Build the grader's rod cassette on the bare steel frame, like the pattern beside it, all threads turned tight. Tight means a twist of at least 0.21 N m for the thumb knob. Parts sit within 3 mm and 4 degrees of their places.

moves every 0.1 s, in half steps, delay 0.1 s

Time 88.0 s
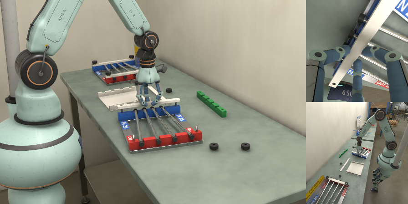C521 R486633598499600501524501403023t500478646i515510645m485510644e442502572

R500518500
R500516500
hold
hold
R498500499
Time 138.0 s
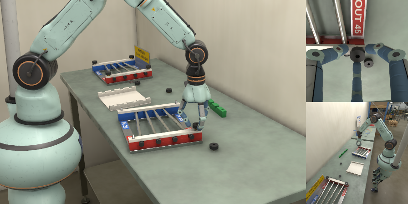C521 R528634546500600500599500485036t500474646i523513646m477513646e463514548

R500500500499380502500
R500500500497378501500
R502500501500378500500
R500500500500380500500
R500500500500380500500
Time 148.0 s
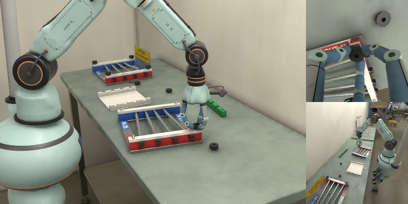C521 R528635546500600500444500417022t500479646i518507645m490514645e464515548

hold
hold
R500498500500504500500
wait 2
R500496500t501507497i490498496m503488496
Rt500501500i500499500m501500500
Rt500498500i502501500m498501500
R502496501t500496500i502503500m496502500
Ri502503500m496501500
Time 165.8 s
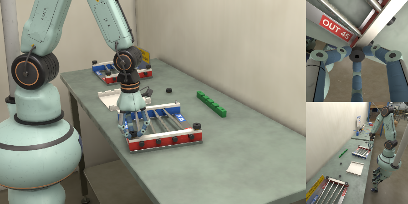C521 R474634533500600500522500402024t500480646i517511646m483510646e435495544

R499498502500620500500
R502500501500620500500
R502500501501620498500
R500498500501620498500
R500498500500620500500i489492494m510490494
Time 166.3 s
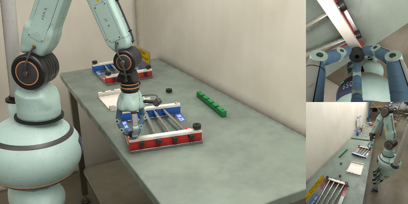C521 R474634533500600500422500438023t500480646i517510646m483510646e435495544

R502500501500612500500
R502500501501570498500
R500498500501528498500
hold
hold
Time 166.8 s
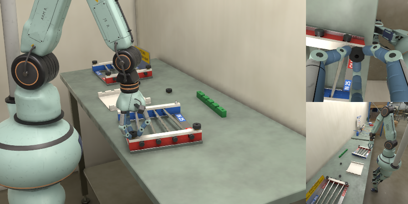C521 R474634533500600500400500509024t500480646i517510646m483509646e435495544

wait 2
Rt500505498i495496497m505495497
R502500501500494500500t500501500i499500500m501500500
R502500501500452500500t500498500i502501500m498501500
R500498500499406502500t500496500i503502500m496502500
R500500500499386502500
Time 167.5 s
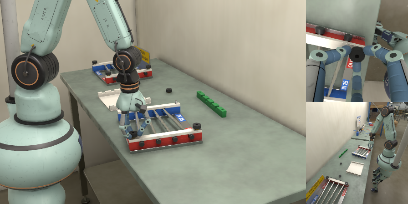C521 R474634533500600500400500494026t500479646i518512646m482510646e435495544

R500500500500380500500i502500500
R500500500500380500500t500498500i502500500m498502500
R500500500500380500500i502501500
R500500500500380500500
R500500500500380500500t500499501i501501501m499501501
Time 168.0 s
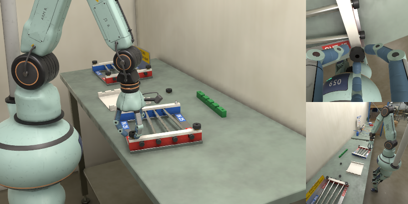C521 R474634533500600500460500408034t500475646i522512646m478512646e435495544

R500500500500382500500
R500500500500380500500
R500500500498380499500
R500500500498380499500
R500500500499380502500
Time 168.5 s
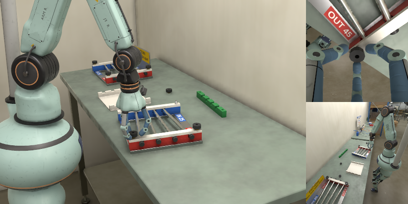C521 R474634533501600500565500424037t500474647i523513647m477513647e435495544

R500500500499380502500
R500500500499380502500
R500500500500380500500
R500500500500380500500
R500500500500380500500
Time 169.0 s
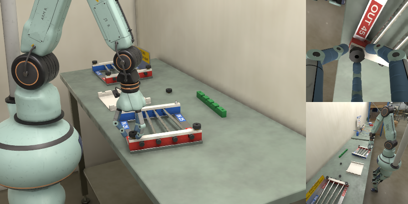C521 R474634533500600500597500526037t500474647i523513647m477513647e435495544

R500500500498382499500
R500500500498382499500
R500500500499380502500
R500500500499378502500
R500500500500380500500
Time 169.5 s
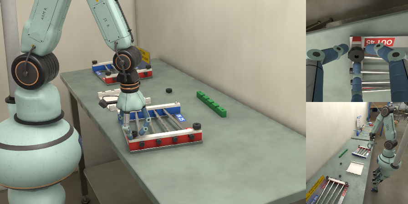C521 R474634533500600500519500598037t500474647i523513647m477513647e435495544

R500500500500380500500t500506500i495497500m505497500
R500500500498380499500
R500500500498390499500t500503499i498498499m503498499
R500500500500430500500t500505498i494496497m506496497
R500500500500480500500t500508496i490494495m510494495
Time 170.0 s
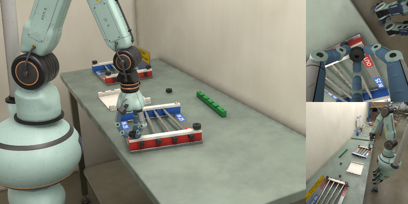C521 R474634533500600500421500561028t500478647i519511647m481511647e435495544

R500500500500544500500t500510496i488493495m512493495
R500500500500594500500t500508497i491494496m509495496
R500500500500616500500t500508497i490495496m509494496
R500500500500620500500t500509497i488494495m510493495
R500500500501620498500t500510496i487494494m511492494
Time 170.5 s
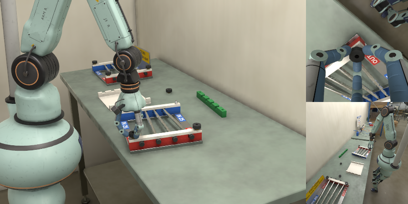C521 R474634533500600500456500590024t500480646i518510646m484510646e435495544

R500500500501620498500t500511496i486493494m512492494
R500500500502620501500
R500500500502622501500
R500500500500620500500t500510496i487494494
R500500500500620500500t500509496i488495495m510492495
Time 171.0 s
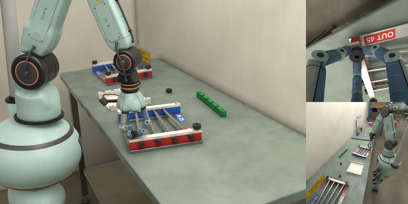C521 R474634533500600500562500578023t500480646i517510646m483510646e435495544

R500500500501620498500t500508496i490495495m509493495
R500500500501620498500t500507497i490495496m509493496
R500500500500620500500i491495496m508494496
R500500500502620501500t500508497i490495496m510493495
R500500500501620498500
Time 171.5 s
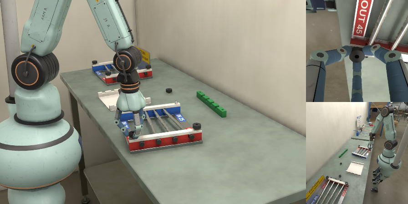C521 R474634533500600500598500478024t500480646i517510646m483510646e435495544

R500500500501620498500
R500500500500622500500
R500500500500622500500t500507497i490496496m508493496
R500500500501618498500i491496496
R500500500501618498500t500506497
